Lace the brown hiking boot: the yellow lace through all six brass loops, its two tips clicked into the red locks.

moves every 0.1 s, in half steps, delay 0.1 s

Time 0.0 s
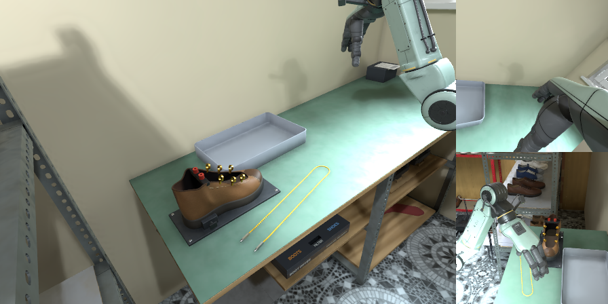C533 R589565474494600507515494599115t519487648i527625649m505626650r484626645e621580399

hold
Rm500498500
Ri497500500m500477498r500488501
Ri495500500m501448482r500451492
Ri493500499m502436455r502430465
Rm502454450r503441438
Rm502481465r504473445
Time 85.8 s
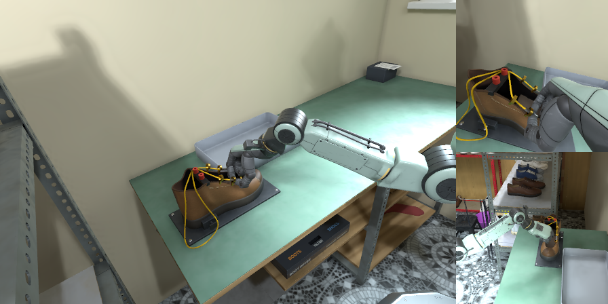C533 R488631409465591479454502589000t522543627i525565629m508552585r487548576e603603365

R506498511507484489500m500500496r500500497
R505498513509482488500m500500496r500501497
R504498511507484489500m500500496r500501497
R507500508507492491500
R507506508509502490500m500501497r500501497
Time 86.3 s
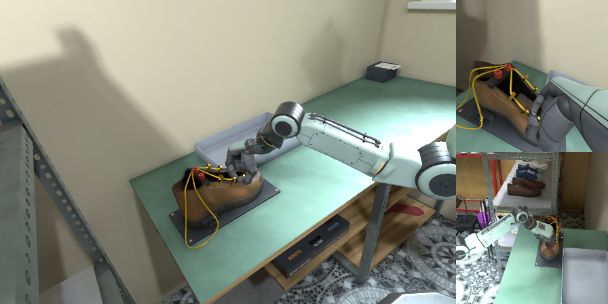C533 R490631411476595481443502582000t522543628i525565630m508552579r487549571e601602367

R506508504507506491500t501507497i501494497
R505504502504504494500
Rm500501499r499502499
hold
R500500500
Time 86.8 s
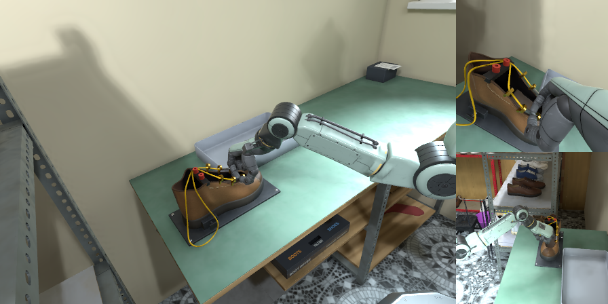C533 R492632413481597487444501583000t522543628i525565630m508554576r487551568e599601367

hold
hold
hold
R500502500t501504499i501497499
Rt500501500i500499500
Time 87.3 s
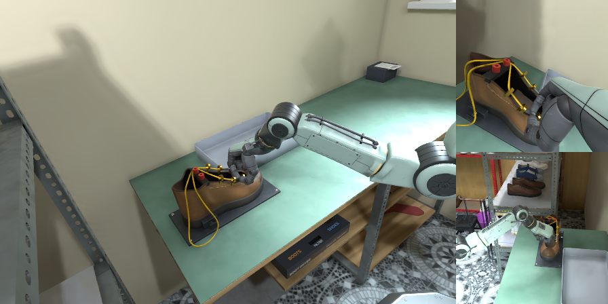C533 R491632413482597487444501583000t522543628i525565630m508554575r486552567e599601367

Rt500499500i500501500
hold
R500498500t500499499i500501499
Rt500499499i500501499
Rt500495500i499505500m500500501r500500501
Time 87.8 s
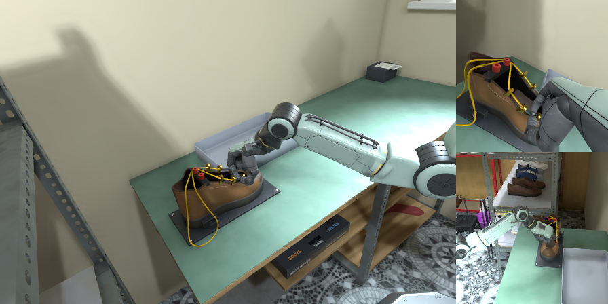C533 R491633412482597486444501583000t522541628i525566630m508554575r486552567e599601367

Rt501493500i499509500m500499506r500498505
R503494501t501495501m500499507r500499506
R503484503t500499500m500500507r500499506
R502472506498502501500t500502501m500500507r501499506
R500464511496502501500m500499506r501498505
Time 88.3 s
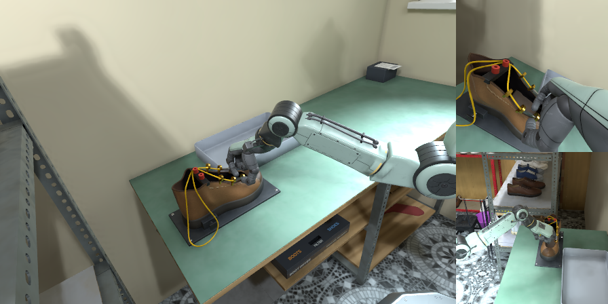C533 R492631413481597487444501583010t522535628i524575630m508553582r486551573e599601367

R483474523491506503500m500499505r501498504
R466488534484510508500
R457498539480510509500
R457500539482510509500
R464504530486510507500
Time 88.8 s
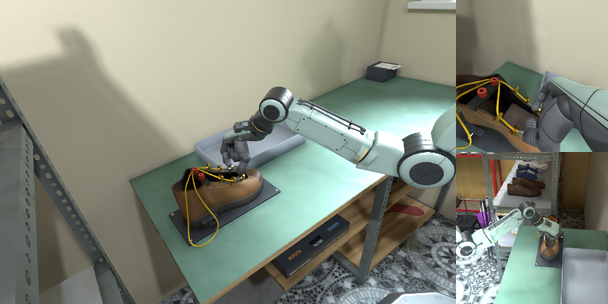C533 R485625419475594477450508586008t522537629i524576630m508552589r487548579e592597373

R475510520489508506500
R484518508495504504500
R491524499
R495522498
R497516499
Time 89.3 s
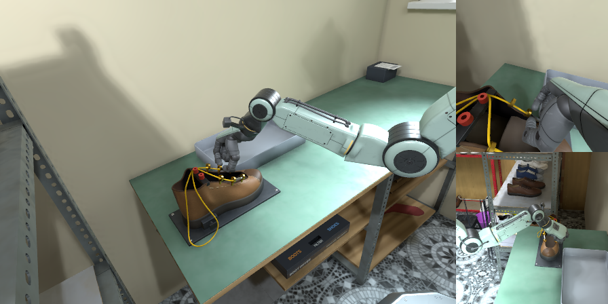C533 R478629424470591470454514588008t522537629i524576630m508552589r487548579e588593377

R499508498
hold
R500500500
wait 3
Rt500502500i500497501
R500498500t500504500i500496501
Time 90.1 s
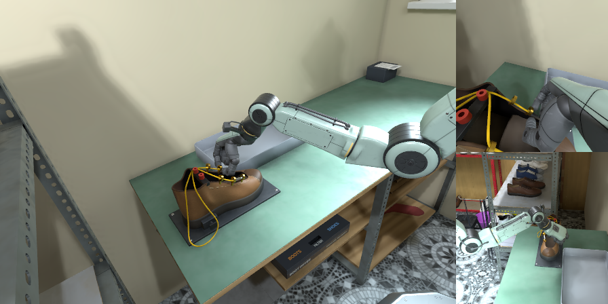C533 R478631423470591471454513588008t522537629i524576630m508552589r487548579e588593377

Ri500495500
R500500500t500503500i501495500
Rt500503500i501495500
Rt500503500i501495500
Rt500504500i500495500
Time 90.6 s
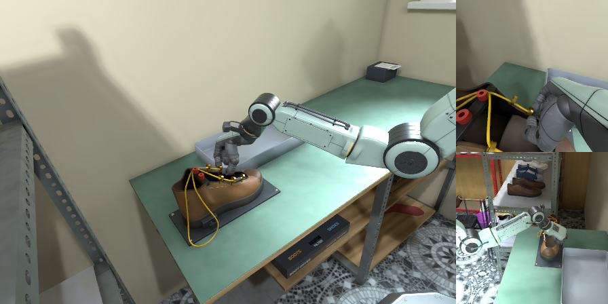C533 R478631423470591471454513588000t522542629i525569631m508552589r487548579e588593377

Rt500500499i500499499
Rt501503497i501497497m500500498r500500499
Rt501506496i501495496m500499496r500500496
Rt501505497i501496498
R500498500498500501500m500500496r500500496
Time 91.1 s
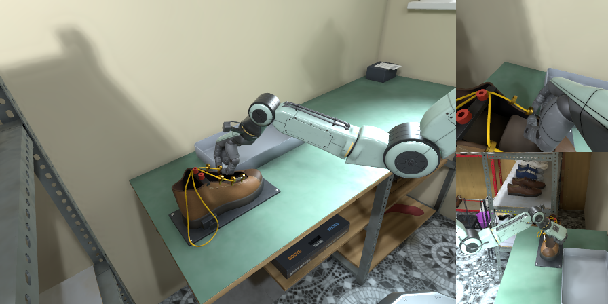C533 R478631424470591471454513588000t522543628i525566630m508552587r487548578e588593377

R503498501499498503500m500500496r500500497
R505496502498498505500i500496498m500500496r500500497
R508496504495496508500t500505498m500500496r500500497
R510498505493494511500t500504499i500497499m500500496r500501497
R513502506495492510500t500502500i500498500
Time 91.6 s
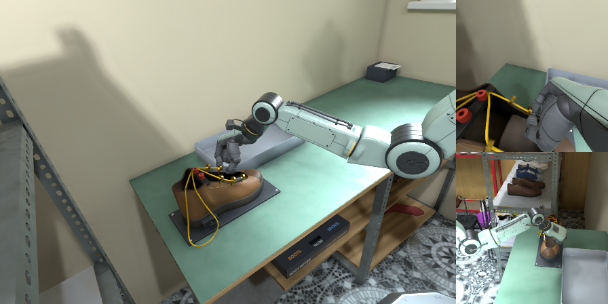C533 R479631424467589468452514586000t522544628i525566630m508552581r487548572e590594377

R514504508498494507500t501502499m500501498r499502499
R512508509499496503500r499502499
R508508505499498498500t501504499i501497499m500501500
R505506502
hold
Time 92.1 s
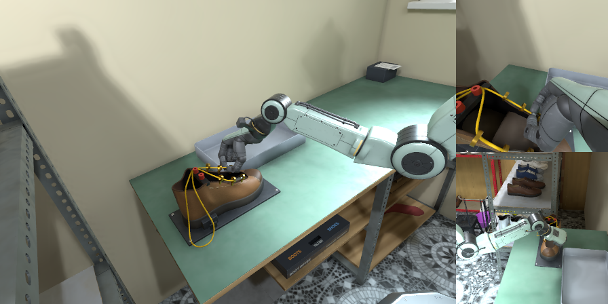C533 R482632425465586464447513584000t522543629i525566630m508553578r486551569e594596378

hold
hold
Rt500502499i500498499
R498502501t500499500i500499500
R500500500i500501500
Rt500499500
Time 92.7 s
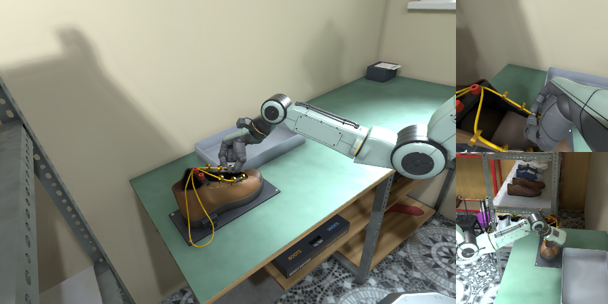C533 R482632425465587464447513584000t522543629i525566631m508553578r486551569e594596378

Ri500502500
Rt500499500
Rt500495500i499505500r500500501
Rt500494500i499507500m500499505r500498505
R498498501501500497500t500496500m500500507r500499506
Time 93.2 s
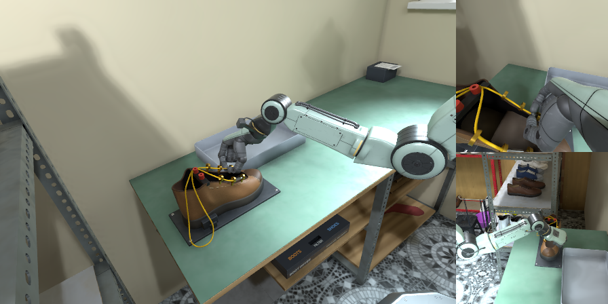C533 R482632425465587464447513584001t522541629i525569631m508553578r486551569e594596378

R497498499503500497500t500500499m500500507r500499506
R494498496506500493500m499500506r500499505
R492498495508500488500t500501500r500499504
R489494493511498483500m500500503
R489494493513498483500
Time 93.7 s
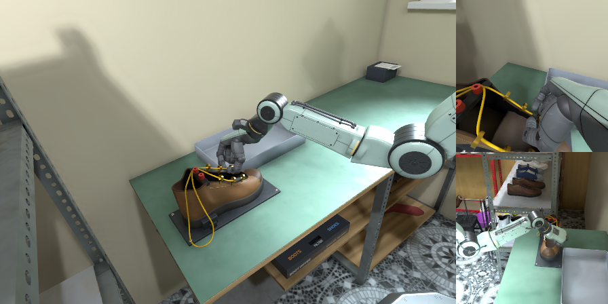C533 R481632425470590468448513584007t522538628i524575631m508552588r486549578e591595378

R490494495513500483500
R492496496510500486500
R492496496507500491500
R497500499504500494500
hold
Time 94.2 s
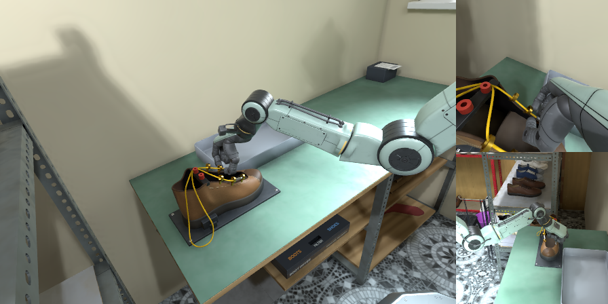C533 R479631424483596477449512585007t522538629i524575631m508552589r486549579e584591377

R499498498
hold
hold
hold
R501500502t500503500i500496500
Rt500504500i500494500
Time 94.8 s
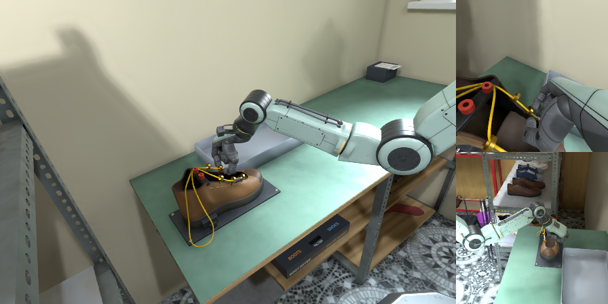C533 R479631424484596478449512585006t522538629i524575631m508552589r486549579e584591377

Rt500504500
R500502500t500503500i501494500
Rt500503500i501494500
Rt500503500i501494500
Rt500504500i501494499
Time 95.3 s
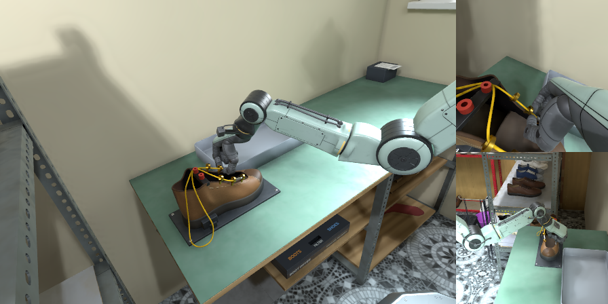C533 R479631424484596478449512585000t522544629i525565631m508552589r486549579e584591377

Rt500504499i500499499
Rt500505499
Rt500505499
R503500501t500505500
R506502504t500500499
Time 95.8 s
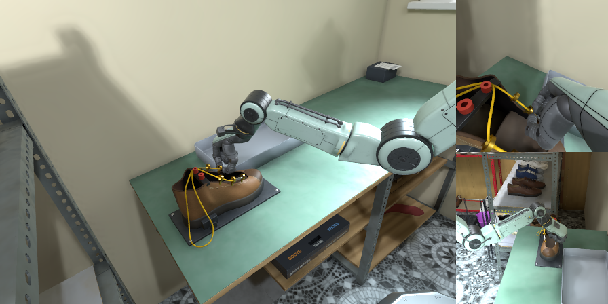C533 R479631424484596478449512585000t522547629i525566631m508552589r486549579e584591377

R511504507t501503498i501495498m500500499r500500499
R514504508t501506496i501492496m500499496r500500496
R511502507t501508496i502491496
R508502505m500500496r500500496
Ri501493496m500500496r500500497
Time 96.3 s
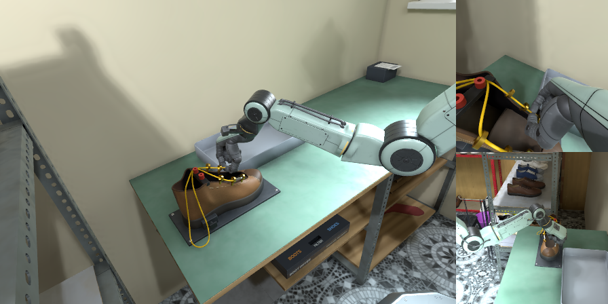C533 R482632426484596478449511585000t523548628i526563631m508552586r486549576e586592377

Rm500500496r500501497
Rm500500496r500501497
Ri501495497m500500496r500501497
Rt500504498i501497498r500501497
Rt500501499i500500499m499500500r501500500
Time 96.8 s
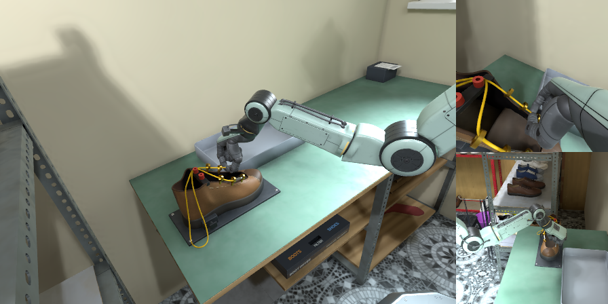C533 R482632426484596478449512585000t523549628i525563630m508552579r486550571e586592377

R500502500t500494500i499507500m500500503r500499505
Rt500488501i498513500m500500510r500499507
R502500499t500487501i498513500r500499507
R503498501i499508500r500499505
Rt500497500m500501502
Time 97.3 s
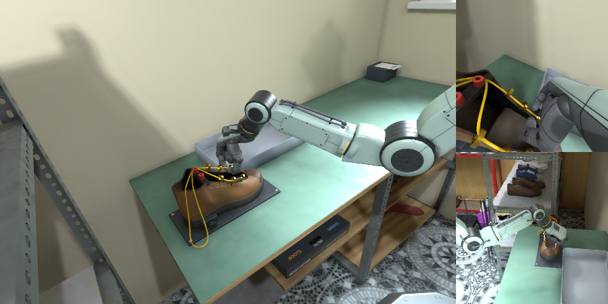C533 R482632426484596478449512585009t522537629i523577630m508552588r487549578e586592377

hold
hold
hold
hold
R500500500501500497500
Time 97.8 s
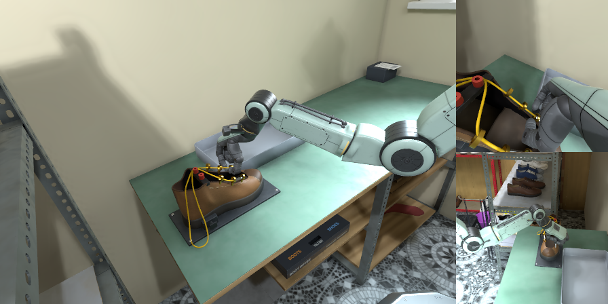C533 R483632426484596478449512585011t522535629i523578630m508552589r486548579e586592377

R503502501503498497500
R508506504506498493500
R512510508508498488500
R512510509510496488500
R514510508510496488500
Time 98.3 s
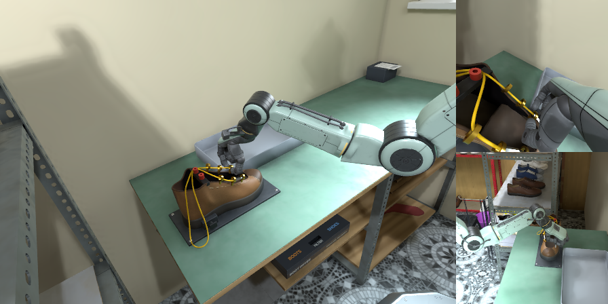C533 R485634428491598483448510585011t522535629i523578630m508552589r486548579e585592377

R511508507509496488500
R506504504
R503502501503500497500
hold
R500498500500500500500
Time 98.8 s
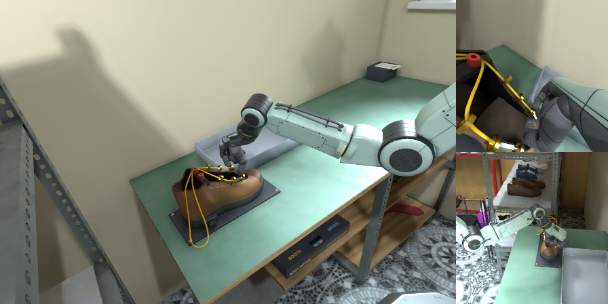C533 R487635429498599488447509584011t522535629i523578630m508552589r486548579e585591377

hold
hold
Rt500501500i500499500
R500498500t500505500i500496500
Ri501495500
R500500500i501495500
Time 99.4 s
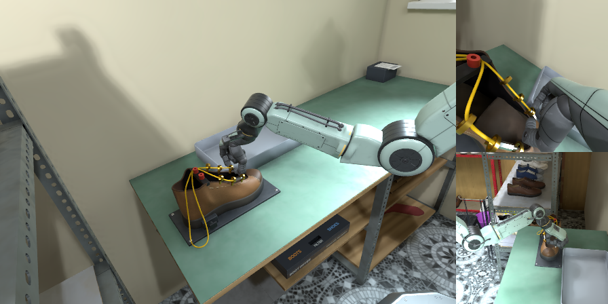C533 R487635429498599488447509584007t522538629i524576630m508552589r486548579e584591377

Ri501495500
Ri500495500
Rt500501500i500495500
Rt500503500i500495500
Rt500504500i501495500
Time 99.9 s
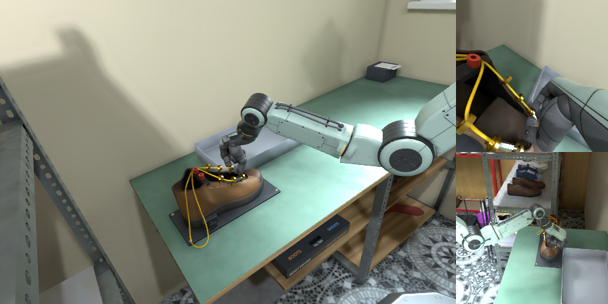C533 R487635429498599488447509584001t522541629i524568631m508553589r486548579e584591377

Rt500505500i501495500
Rt500500499i500499499
Rt501503497i501497497m500500499r500500499
R499502498501500497500t501504497i501496497m500500497r500501497
R500500500504500494500t501505498i501495498m500500496r500500496
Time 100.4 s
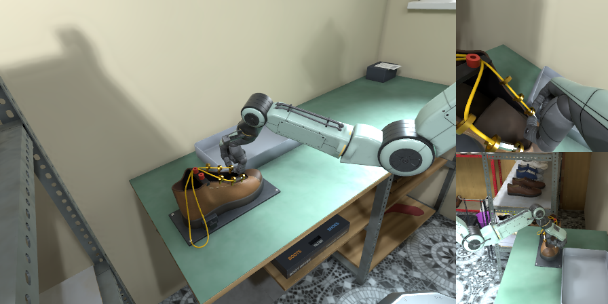C533 R487635429498599488447509584000t522542628i525566630m508553589r486548579e584591377

R502498499508500488500t501505498m500500496
R503498501512500481500t501506498m500500496r500500497
R503498501514500476500t501506498i501495498m500500496r500500497
R503498501517500472500t500504498i500496498m500500496r500500497
R503496503518500474500m500500496r500501497
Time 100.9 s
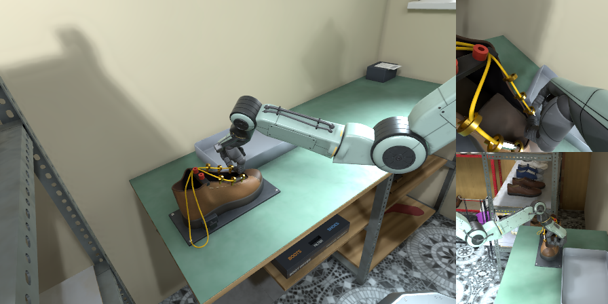C533 R488635430515599498449509585000t522544628i525565631m508553582r486548573e579588376

R505494502516498479500m500500496r500501497
R510492505512498487500t501503499i501497499m500501497r500501497
R517486505512498493500r500501498
R531474508515496501500r500502499
R541462513518494508500
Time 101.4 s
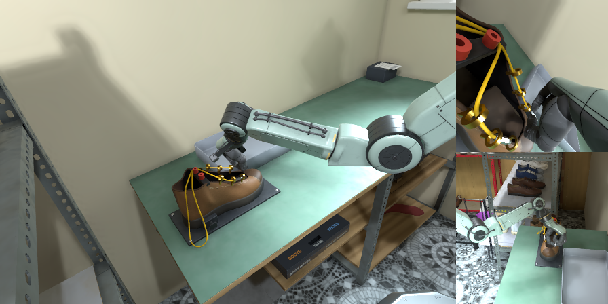C533 R492632432528595512448504586000t522543628i525565631m508554577r486550569e575586373

R549460516516492509500t501504499i500496498
R554460520514492503500t501505498i500495497r500500499
R560460525514492497500m500500499
R565460527512490493500t501506497i501494496
R569458530509490490500t501507497i501493496
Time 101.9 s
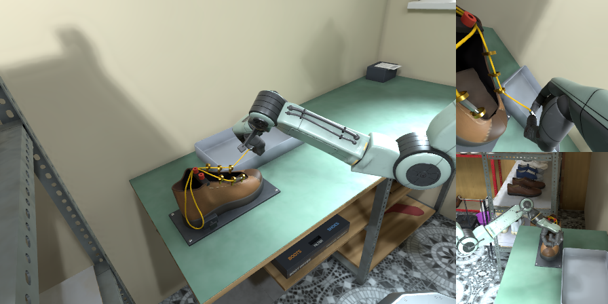C533 R507620438523593528442490581000t522543628i525565631m508554577r486551568e589596370

R569460530508492488500t501508497
R563464526509492490500r500501499
R553470521507494491500
R536478517506496493500m500500499
R521488509502498495500
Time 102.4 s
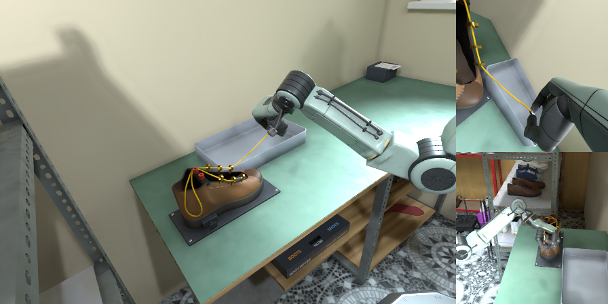C533 R524610445527589537435489575000t522544628i525565630m508554576r486552567e599600370

R510494505t501506498
Rt501503499i501496498
R500500500502500499500t501502499i501497498m500500501r500499501
hold
Rm500500502
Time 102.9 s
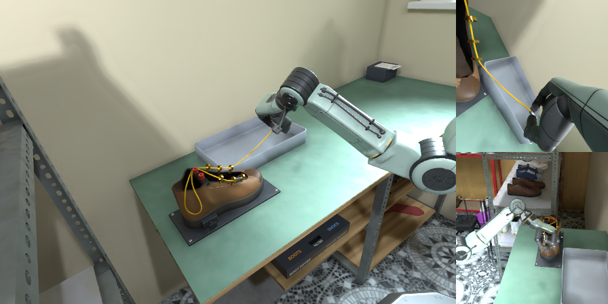C533 R526609446529588539434489574000t522543629i525565630m508554576r486552568e600601370

Rr500500501
R497500497498500501500
R492498495495498504500
R483496487490498508500
R475494477483496513500
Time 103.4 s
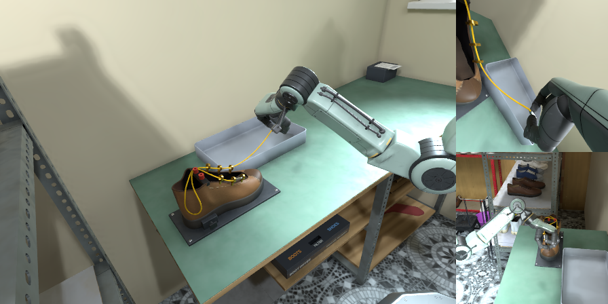C533 R524609445527589537434489574000t522543629i525565630m508554578r486551569e600601370

R464492471478496516500
R457492465475494518500
R454492462471494519500t500504498i500496498
R454492462472494521500t501505498m500500499
R452492462472494521500t501506497i501495497r500500499
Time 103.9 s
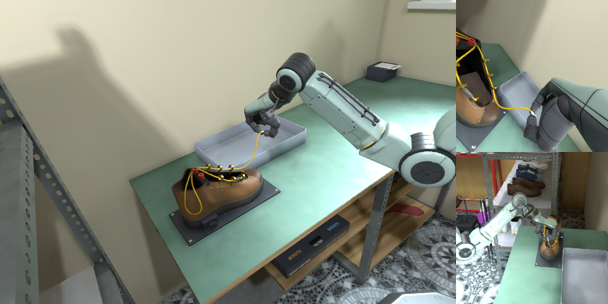C533 R512607435510598516431495573000t522543629i525565630m508554577r486551569e596598373

R452492462470494522500t501507497i501494497
R451492460470494522500i501493497m500500499
R454494462472494521500t501507497i501493496
R454494462472494521500
R452494462470494524500
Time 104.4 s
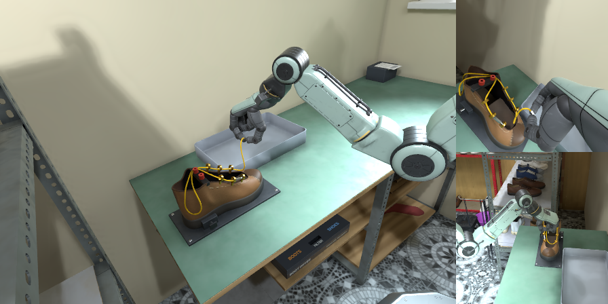C533 R498606423490599489428501569000t522544628i525565630m508554576r486551568e592596376

R452494462470494524500
R452496462470494522500
R452496462472494521500
R451496460472494521500
R451498460470496522500
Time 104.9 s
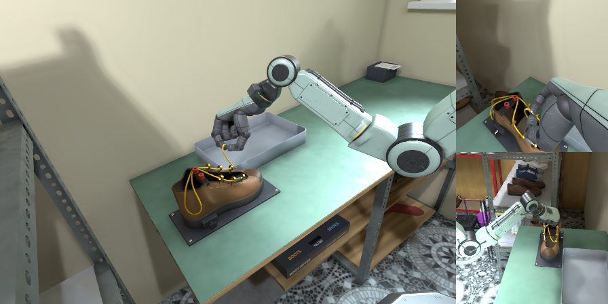C533 R484604411473588461423504564000t522544628i525564630m508554576r486551568e591595379

R452498462470496524500
R453502466470496524500
R456510474470496522500
R460516483471498519500
R467522491472500517500
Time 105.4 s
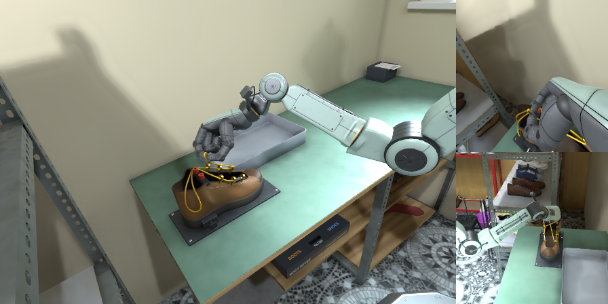C533 R470603400460566437419506558000t522544628i525564630m508554576r486551568e590594379

R475520494477502513500
R482516496483502511500
R489514498490502508500t501508497i501493497
R496516500t501505498i501495498r500501499
R500512500t501503499i501497499
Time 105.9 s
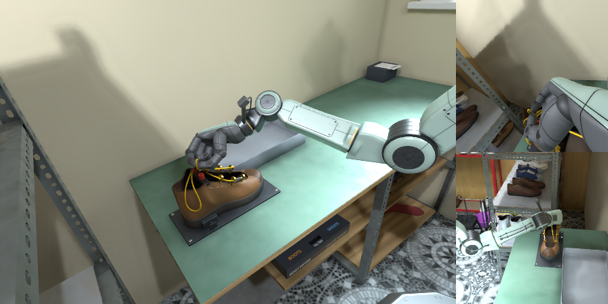C533 R464607399454551427419508558000t522544628i525565630m508554576r486551568e590593380

R500504500m500500501r500500501
Rt500504498
Ri500496498
hold
hold
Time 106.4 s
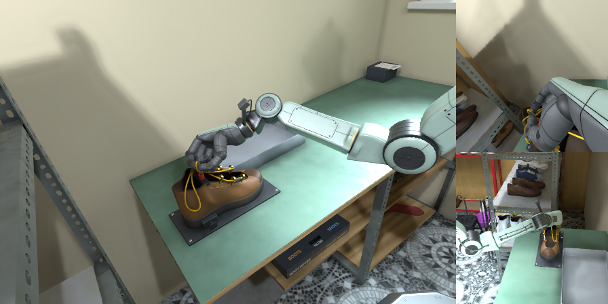C533 R464608399453551428419508558000t522543628i525565631m508554577r486552569e590593380

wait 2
R502502499
R502506499
R501508497
R501508497
R500508500
